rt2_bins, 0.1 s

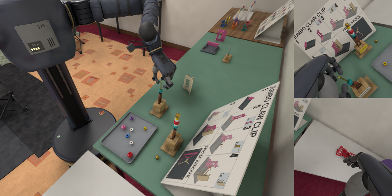R 477 -294 384, 0 0 -100, 100 0 0, 96, tips 15 -12 123, 21 106 124, 4 106 125, -13 107 122, -28 104 102. L 548 312 156, 1 -3 -100, -100 -6 0, 13, tips 17 -27 107, 18 -66 108, 6 -44 65, -10 -41 57, -22 -41 52. Base. Camera 903 -51 584, -56 44 -70, 63 77 -1

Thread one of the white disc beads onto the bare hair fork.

0 128 128 128 128 128 128 0 128 128 128 128 128 128 128 128 128 128 128 128 128 128 128 130 120 141 128 128 119 217 128 128 128 128 128 128 128 129 129 128 128 128 129 129 131 128 128 128
